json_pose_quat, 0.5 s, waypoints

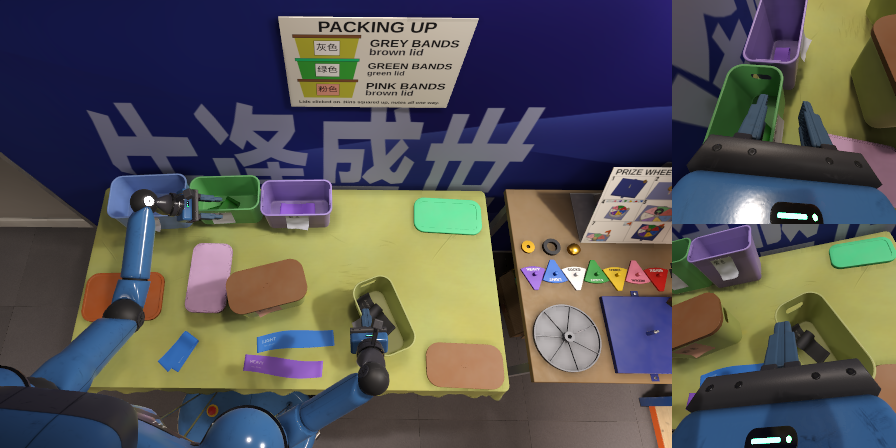R 414 -396 995, 78 14 -62, 18 -98 0, 0. L 687 105 956, 31 -71 -64, -95 -20 -24, 45. Base. Camera 165 -348 2247, 38 5 -93, 15 -99 0
{"right": {"position": [0.414, -0.396, 0.995], "rotation": [0.039, -0.895, -0.079, -0.437], "gripper": 0.000}, "left": {"position": [0.687, 0.105, 0.956], "rotation": [0.174, 0.670, -0.608, 0.390], "gripper": 0.045}, "base": [0.000, 0.000, 0.000]}

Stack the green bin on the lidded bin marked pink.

{"right": {"position": [0.414, -0.397, 0.994], "rotation": [0.040, -0.895, -0.079, -0.437]}, "left": {"position": [0.687, 0.104, 0.957], "rotation": [0.173, 0.670, -0.608, 0.389]}, "base": [0.006, 0.032, -0.039]}
